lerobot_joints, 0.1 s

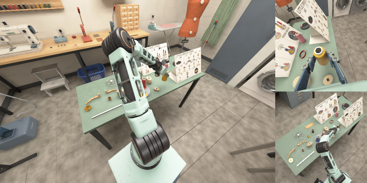R joints 9 48 -50 104 16 7 -145, 386 -553 171, 4 -71 -70, -100 -6 0, 45. Torso joints 350. Base. Camera -17 87 705, 53 -41 -74, -61 -79 0
{"j1.pos": 9.4, "j2.pos": 48.4, "j3.pos": -49.9, "j4.pos": 103.6, "j5.pos": 15.6, "j6.pos": 6.9, "j7.pos": -144.8, "grip.pos": 33, "t1.pos": 350.1, "forward.pos": 0.0, "left.pos": 0.0, "turn_left.pos": 0.0}

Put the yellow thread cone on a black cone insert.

{"j1.pos": -0.5, "j2.pos": 44.9, "j3.pos": -55.2, "j4.pos": 111.3, "j5.pos": 15.8, "j6.pos": 5.7, "j7.pos": -144.5, "grip.pos": 26, "t1.pos": 349.9, "forward.pos": -0.1, "left.pos": 0.0, "turn_left.pos": 0.0}
